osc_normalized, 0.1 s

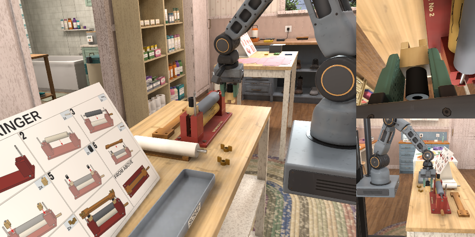R 407 -195 136, 0 -21 -98, 100 0 0, 33. Base. Camera 145 838 420, 40 -85 -34, -91 -40 -6

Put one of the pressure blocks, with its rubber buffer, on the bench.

[-0.075, 0.079, -0.106, 0.000, 0.000, 0.000, 0.98, 0.000, 0.000, 0.000]
